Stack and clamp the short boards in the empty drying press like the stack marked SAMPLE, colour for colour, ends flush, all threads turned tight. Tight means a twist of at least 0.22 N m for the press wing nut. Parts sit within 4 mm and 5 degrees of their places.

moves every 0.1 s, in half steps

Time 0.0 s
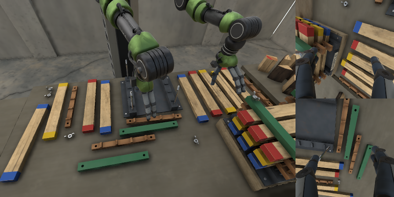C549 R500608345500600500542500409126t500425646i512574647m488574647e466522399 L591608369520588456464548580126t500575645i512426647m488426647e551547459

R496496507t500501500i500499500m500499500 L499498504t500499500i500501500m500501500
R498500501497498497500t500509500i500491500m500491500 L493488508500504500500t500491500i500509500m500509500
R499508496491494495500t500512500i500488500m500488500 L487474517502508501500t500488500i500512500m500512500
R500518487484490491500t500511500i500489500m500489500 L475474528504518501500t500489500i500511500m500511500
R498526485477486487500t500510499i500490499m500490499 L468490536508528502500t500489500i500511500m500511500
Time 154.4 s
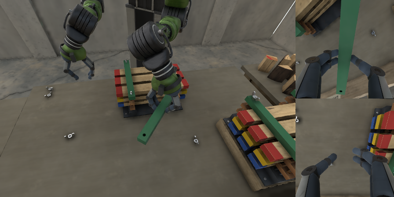C549 R432604377500600500595500532039t500472646i512527647m488527647e431557467 L518599332500600500588500453024t500520644i512479646m488479646e530557422

B498461567
B498457573
B498454577
B498452580
B499452581
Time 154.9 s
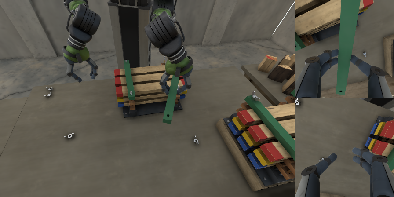C549 R436604375500600500583500556039t500472646i512527647m488527647e412557461 L531599355500600500598500478024t500520644i512479646m488479646e519557444

B499453580
Lt500483494 B498454577
B498457573
B498461567
B498466559
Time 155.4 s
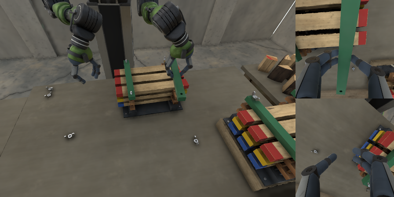C549 R440604374500600500565500576039t500472646i512527647m488527647e393557450 L536599380500600500600500506024t500521644i512479646m488479646e501557463

B498471549
B498477539
B499483528
B499490517
hold
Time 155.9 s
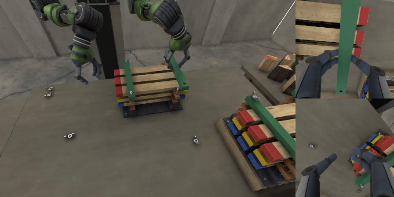C549 R442604374500600500554500584039t500472646i512527647m488527647e386557443 L537599393500600500598500519024t500521644i512479646m488479646e491557470

hold
hold
hold
hold
hold
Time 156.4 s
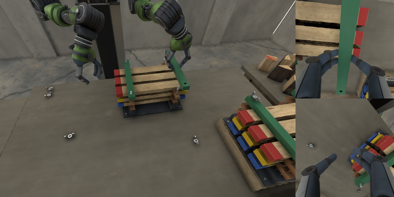C549 R443604374500600500554500584039t500472646i512527647m488527647e386557444 L538599393500600500598500519024t500521644i512479646m488479646e491557470

R491508489500494500500t500503500i500498500m500497500 L491498514
R485520475500488500500t500503499m500497499 L488504527
R477534455500480500500t500511497i500491498m500491498 L485508543
R470546438498474500500t500503500i500498500m500498500 L485510551500500498500
R460556424498468498500t500509497i500493498m500493498 L485514545
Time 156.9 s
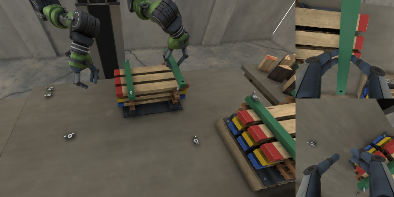C549 R440609368500600501546499589026t500479644i512522646m488521646e386557443 L535600398500600500598500519024t500521644i512479646m488479646e489557476

R457564415498462498500t500498501i500501501m500501501 L488516531
R451568407498460498500t500497501m500502501 L493514516
R451570405498458500500t500495502
R452572403498460500500
R453570405498460500500
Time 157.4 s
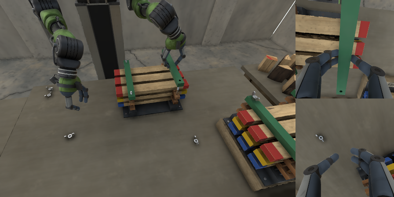C549 R431623349500600501520499598029t500477645i512522647m488523647e388557438 L534603402501600500598499519024t500521644i512479646m488479646e488556480

R455568411498462500500
R457562419498464498500
R464556432498470498500
R471550444496476498500 Lt500484495i500516494
R480542461496482500500
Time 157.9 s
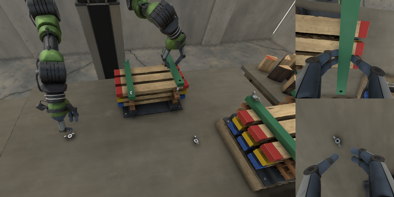C549 R423636332500600501496499600029t500476645i512522647m488523647e391555427 L534603402501600500598499519024t500521644i512479646m488479646e488556480

R485532475498488500500
R491520487
Lt500483494i500515495m500514495
Li500514495
R500500502 Lt500484494m500513495
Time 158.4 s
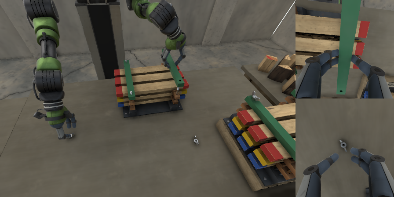C549 R421640329500600500491500600029t500476645i512522647m488523647e392554423 L534603402501600500598499519024t500521645i512480646m488480646e488556480

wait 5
R500498502 L500498502
hold
hold
R500500502 L500508504500498498500
L500518504500498496500
L498520504
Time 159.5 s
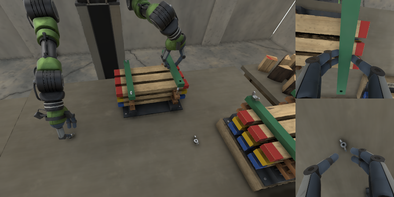C549 R421641329500600500491500600029t500476645i512522647m488523647e392554423 L534605402502600500598498519024t500521645i512480646m488480646e488556480

R500498502 L498516502
L496508502
L496504502
L496502502
hold
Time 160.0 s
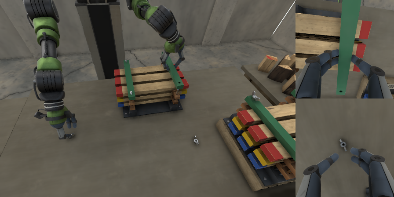C549 R421640329500600500491500600029t500476645i512522647m488523647e392554423 L534607402503600500598497520024t500521645i512480646m488480646e488556481

L502502502
L504500502
L502500502
L498500502500500500500
L498502500
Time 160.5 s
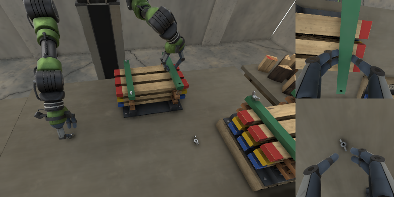C549 R421641329500600500491500600029t500476645i512522647m488523647e392554423 L534608402503600500598497519024t500521645i512480646m488480646e488556481

hold
hold
hold
L498506502
L498518502
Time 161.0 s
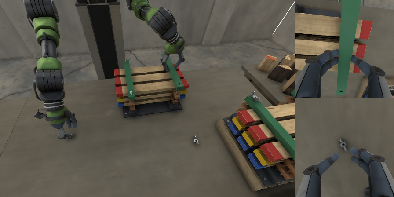C549 R421641329500600500491500600029t500476645i512522647m488523647e392554423 L534609402503600501598497519024t500521645i512480646m488480646e488556481

L498528502
L498532502
L498528502
L498524502t500487496i500511497m500510497
Lt500496499i500504499m500503499
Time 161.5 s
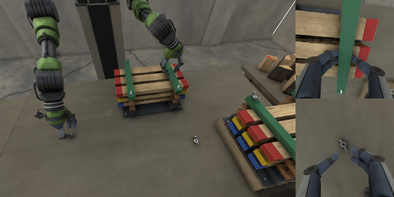C549 R421641329500600500491500600029t500476645i512522647m488523647e392554423 L534615403503600501598497519024t500521645i512480646m488480646e488556481

L500506502t500501500i500499500m500499500
Lt500502500i500498500m500498500
Lt500503500i500497500m500497500
Lt500503500i500496500m500496500
Lt500503500m500497500
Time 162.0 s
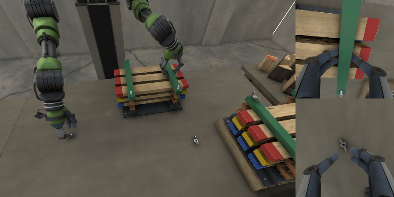C549 R421641329500600500491500600029t500476645i512522647m488523647e392554423 L534616402503600500598497519031t500525645i512476646m488476646e488556481

Li500497500
Lt500502500i500498500m500498500
hold
Li500499500
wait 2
R486510497 L498484502
R476522495 L500468498
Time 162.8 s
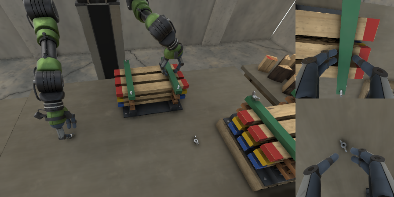C549 R420641329500600500491500600029t500476645i512522647m488523647e392554422 L534615403503600500598497520037t500528645i512473646m488473646e488556481

R472538494 L503454486
R478546497t500504500i500496500m500496500 L508448472500500502500
R488544499i500495500m500495500 L510452461500500504500
R494536500t500504500i500495500m500495500 L513460455
R498522502t500504500i500495500m500495500 L512470459500500504500
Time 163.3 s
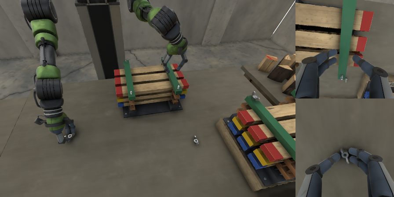C549 R417650328500600501491499600021t500480645i512518647m488518647e393553418 L536606396501600500598499519038t500528645i512473646m488473646e490557475

R500510500t500504500i500495500m500495500 L510478471
Rt500504500i500495500m500495500 L505486484
Rt500504500i500495500m500495500
Rt500504500i500495500m500495500
Rt500504500i500495500m500495500
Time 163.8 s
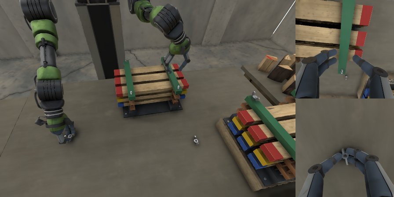C549 R417650328500600500491500600011t500485646i512512647m488512647e393553417 L537604393500600500598500519038t500528645i512473646m488473646e491557470

Rt500501500i500499500m500499500
Rt500504498i500497498m500497498 L500498500
Rt500508496i500494497m500494497
Rt500510496i500493497m500492497
hold
hold
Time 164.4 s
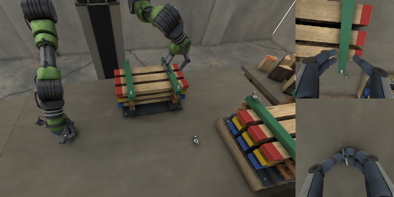C549 R417651328500600500491500600008t500486645i512511646m488512647e393553417 L537603392500600500598500520038t500528645i512473646m488473646e491557470

R500482508t500508497 L498492502
R501464516m500493497 L498484502
R508442535t500507498i500495498m500494497 L498480502
R515430557t500505499m500495498 L500480502
R521424581t500505498i500496498 L500486504
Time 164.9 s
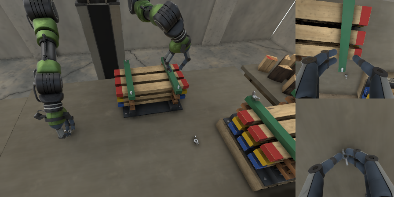C549 R418643332500600500491500600008t500486645i512511646m488512646e391555426 L537601392500600500598500520038t500528645i512473646m488473646e491557470

R524426598t500507497i500495498m500494498
R526430604t500508497
R524436602t500508497i500493498m500492497
R521444589
R518452575
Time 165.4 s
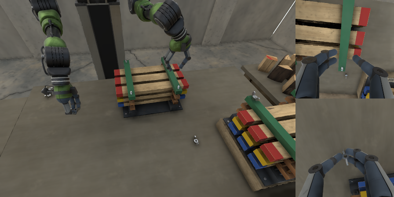C549 R423629352500600500491500600008t500486645i512511646m488512646e384557445 L537600393500600500598500520038t500528645i512473646m488473646e491557470

R515462559
R510472543
R504484526t500507498i500495498m500494498
Rt500505498i500496498m500495498
hold
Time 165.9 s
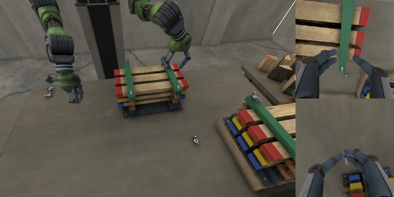C549 R425624360500600500491500600008t500486645i512511647m488512647e380557452 L537600393500600500598500520038t500528645i512473646m488473646e491557470

hold
R500498502 B501501500
B505506500
B512514500
B521524500
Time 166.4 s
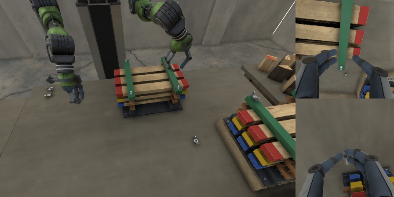C549 R427623359501600500491500600008t500486645i512511646m488512647e383557450 L539600392501600500598499520038t500528645i512473646m488473646e494557468

L508504496 B530534500
B536542500
B540546500
B543548500
B543548500
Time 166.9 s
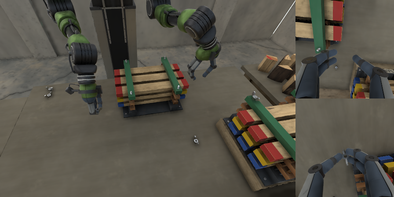C549 R453624344500600500491500600008t500486645i512511646m488512647e408557435 L565600376500600500598500520038t500528645i512473646m488473646e519557453

B540546500
B535541500
R496498506 B529534500
B522525500
B514515500
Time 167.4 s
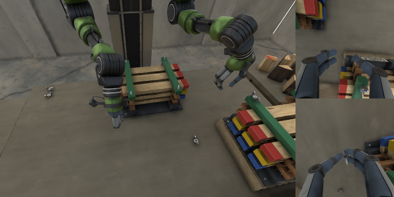C549 R477624331500600500491500600008t500486645i512511646m488512647e431557422 L588601363500600500598500520038t500528645i512473646m488473646e542557441

hold
hold
hold
hold
hold
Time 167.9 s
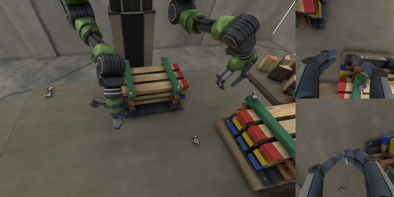C549 R476624330501600500491500600008t500486645i512511646m488512647e432557421 L588600363500600500598500519038t500528645i512473646m488473646e543557439

hold
R506488508500498500500 L495508484t500496500i500504500m500504500
R505472524500494500500 L480510469t500497499i500502500m500501500
R506450542500488500500 L461518446500502500500t500497500i500502500m500502500
R509432559500484498500 L448522427t500498500i500501500
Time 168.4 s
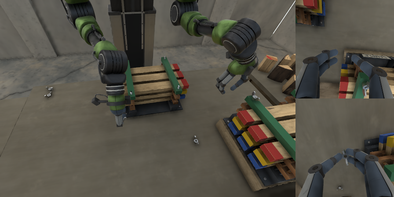C549 R478620333500600500488500599008t500486645i512511646m488512647e431557423 L587602358500600501598500519033t500525645i512475646m488475646e544557436

R516416573502478498500 L439532408t500495499i500504499m500504499
R521410585502474498500 L436538396498502500500t500499500i500501500m500500501
R525418594502470498500t500507498i500494498m500493498 L434548392t500496499i500503500m500503500
R524434600502470498500t500508497m500493497 L438560396498502502500t500502501i500500501m500500501
R522458597502470498500m500492497 L443578411
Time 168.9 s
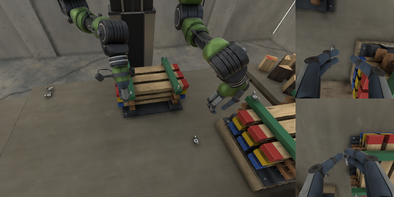C549 R483604349501600501471500596008t500486645i512511646m488512647e422554432 L574611337500600500598500518026t500522645i512478646m488477646e546556419

R521478589502474498500 L450594423500502502500
R516496571502478500500i500493497 L458604435
R513504551502484500500 L463604444498502500500
R506506530 L471594456
R505504516t500505499i500496499m500495498 L478582467
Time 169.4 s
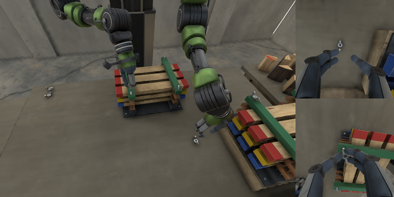C549 R486602363501600502457499590008t500486645i512510646m488511646e413552435 L565631323500600501599500517029t500524646i512477647m488477647e546551402

R502502508502500498500 L485564477
L491546485
Rt500506498i500496498 L494526494
L496512498
hold
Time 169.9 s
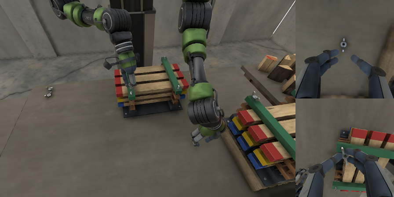C549 R486602364502600503457498590008t500486645i512511646m488512647e413552435 L563641319500600500599500517029t500524646i512477647m488477647e545548394

hold
hold
hold
hold
R500500504
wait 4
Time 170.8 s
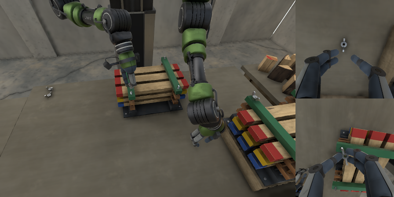C549 R486602364502600503457498590008t500486645i512511646m488512647e412552435 L563641319500600500599500517029t500524646i512477647m488477647e545548394

R500502498494500500500
R500508494490500499500
R503514490486500499500
R503520490484500499500
R502522494
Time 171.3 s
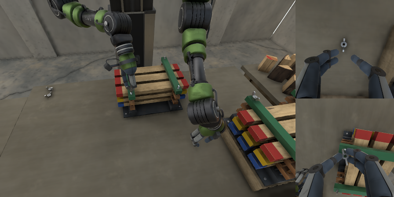C549 R486605362502600495457505590008t500486645i512511646m488512647e411551435 L563641319500600500599500517029t500524646i512477647m488477647e545548394

R500524498
R500520500
R500516502
R500512502
R500508502
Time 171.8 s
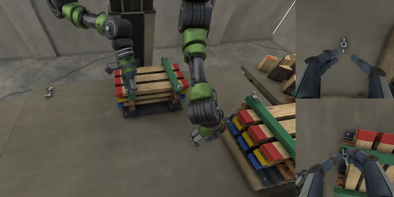C549 R486609362502600494457507590008t500486645i512511646m488512646e410551435 L563641319500600500599500517029t500524646i512477647m488477647e545548394

hold
R500502502
hold
hold
hold
R500502502 L497508518
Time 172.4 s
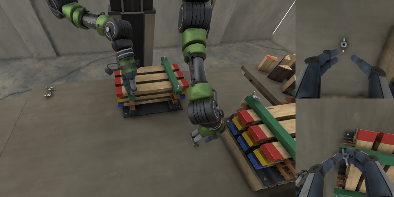C549 R486609362502600494457507590008t500486645i512511646m488512646e410551435 L563641319500600500599500517029t500524646i512477647m488477647e545548394

R500506502 L494518532
R500508502 L492534538500498500500
R500506502500500502500t500505498i500497499m500496498 L492544530t500496500i500505500m500504500
R500498498506500504500t500501500i500499500m500499500 L495546518t500495500m500505500
R500490498512500505500t500499500i500501500m500501500 L498538508t500495500i500506500m500505500
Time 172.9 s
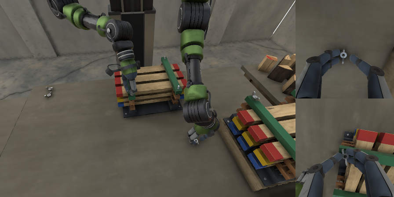C549 R486610362501600495457505590009t500485646i512511646m488512647e411551435 L561649325500600500598500518022t500520646i512481647m488480647e545549396

R498486498512500505500t500498500i500503500m500502500 L500522502t500495500i500506500m500505500
R490486501t500497500i500504500m500503500 Lt500495500i500506500m500505500
R471490508t500495500i500504500m500504500 Lt500495500i500506500m500505500
R455494519t500488500i500513500m500513500 Lt500495500i500506500m500505500
R452496537t500490500i500512500 L500500504t500497500i500503500m500505500
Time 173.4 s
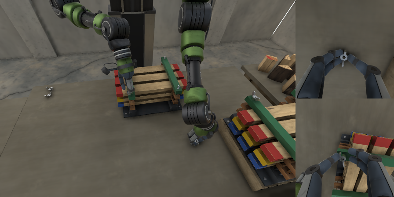C549 R482608363500600500457500590027t500476646i512520646m488521647e412551437 L562650324500600500598500518010t500515646i512488647m488487647e545548394

R465498552 Lt500500499i500500499m500506500
R491500560 Lt500496499i500504499m500502499
R517502557t500501499i500502500m500501500 Lt500492497i500507498m500504498
R540502538 Lt500488496i500509497m500506497
R553500517t500503499 Lm500507497
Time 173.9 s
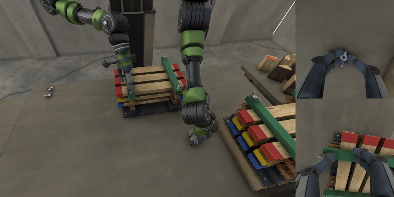C549 R482608372499600499457500590039t500470645i512527646m488527647e403548437 L561651324500600500598500518007t500513645i512489647m488488647e545548394

R553498487t500503500 Li500509497m500508497
R542498464t500502500
R517500451 Li500508497
R489500451t500497501
R462500466t500495501
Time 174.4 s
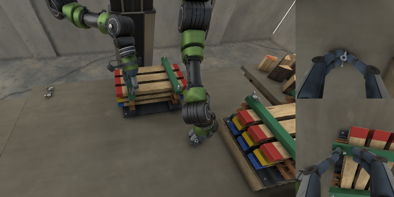C549 R486608366499600500457500590032t500477644i512527646m488527647e410551434 L562651325500600500598500518007t500513645i512489647m488488647e545548394

R447500485t500493501
R447502511t500492502
R458502536500500500500t500494501
R485502549
R511500553t500502500
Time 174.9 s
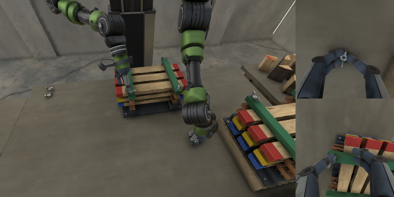C549 R479609369500600500456500590044t500465646i512527646m488527647e406548440 L562651324500600500598500518007t500513645i512489647m488488647e545548394

R538500540t500505500
R555500521t500506500
R557500491t500505499
R546500467
R521500451
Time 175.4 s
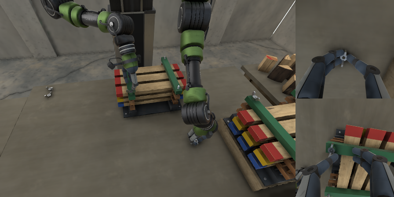C549 R487609370500600500457500590034t500476645i512527646m488527647e406550433 L561651324500600500598500518007t500513645i512489647m488488647e545548394

R493500448
R466500462t500496501
R449500479t500495501
R448500507t500494501
R454502531t500495501
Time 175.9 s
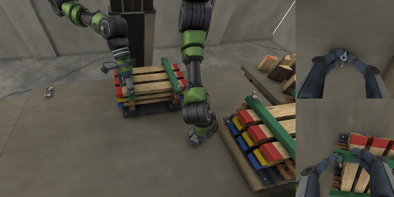C549 R481609365500600500456500590040t500469646i512527646m488527647e410550438 L562651325500600500598500518007t500513645i512489647m488488647e545548394

R479500549
R505500554t500502500
R531500544
R551500525t500506499
R556500495t500504499
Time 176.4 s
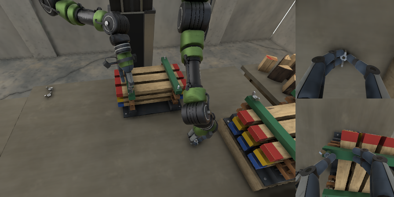C549 R483609372500600499457500590039t500471646i512527646m488527647e403548436 L561651324500600500598500518007t500513645i512489647m488488647e545548394

R550500473t500504499
R527500455t500501500
R499500448
R470500458t500496501
R451500475t500494502
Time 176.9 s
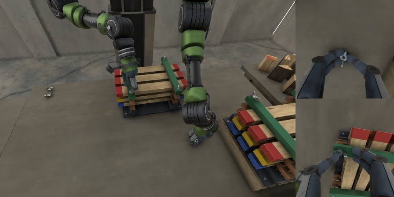C549 R485609365500600500456500590033t500477644i512527646m488527647e411551434 L562651325500600500598500518007t500513645i512489647m488488647e545548394

R446500501t500493502
R450502525t500493502
R471502546
R499502554
R527500546t500504499
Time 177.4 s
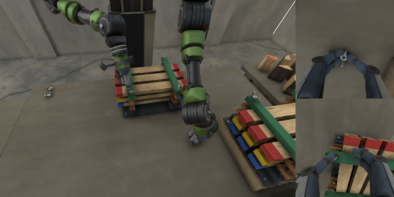C549 R479609370499600499456500590044t500466647i512527646m488527647e404548440 L562651324500600500598500518007t500513645i512489647m488488647e545548394

R546500529t500506499
R558500501t500505499
R553500479t500504499
R532500458
R505500448
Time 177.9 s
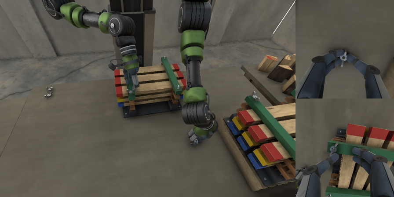C549 R488609369500600500457500590034t500476645i512527646m488527647e408551433 L561651325500600500598500518007t500513645i512489647m488488647e545548394

R476500457t500496501
R458500471t500495501
R461500486t500494501 Lm500509496
hold
Rt500498500
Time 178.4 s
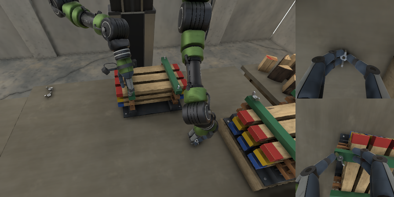C549 R482609364500600500456500590041t500469646i512527646m488527647e411551437 L562651325500600500598500518007t500513645i512490647m488488646e545548394

hold
Rt500501500
Rt500502500
R496490502t500503500 L498488502500502500500
R496470502500502500500t500504500 L494470500
R492458500500510500500t500504499 L482446499500508500500
